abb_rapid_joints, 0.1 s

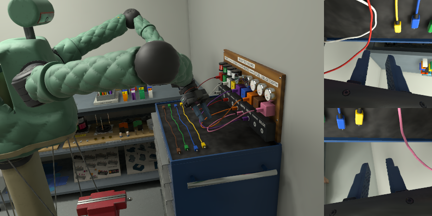R joints 108 48 -120 119 -114 106 -36, 707 -347 128, 17 -67 -72, 97 25 0, 28. L joints 112 19 -126 107 74 -91 143, 781 94 112, 38 58 -72, -83 55 0, 28. Torso joints 761. Camera 293 -1282 587, 22 90 -37, 96 -28 -10
T_ROB_R: MoveAbsJ [107.8,48.2,-119.6,118.9,-113.7,106.3,-36.2], vmax, fine, tool0;
T_ROB_R: g_MoveTo 27.8;
T_ROB_L: MoveAbsJ [111.9,18.7,-125.7,107.1,73.9,-91.5,143.1], vmax, fine, tool0;
T_ROB_L: g_MoveTo 27.8;
Set_torso [760.8];

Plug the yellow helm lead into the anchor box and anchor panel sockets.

T_ROB_R: MoveAbsJ [103.4,46.0,-119.2,116.1,-110.0,108.2,-26.4], vmax, fine, tool0;
T_ROB_L: MoveAbsJ [109.0,18.7,-126.6,104.8,77.2,-94.6,149.8], vmax, fine, tool0;
Set_torso [759.1];
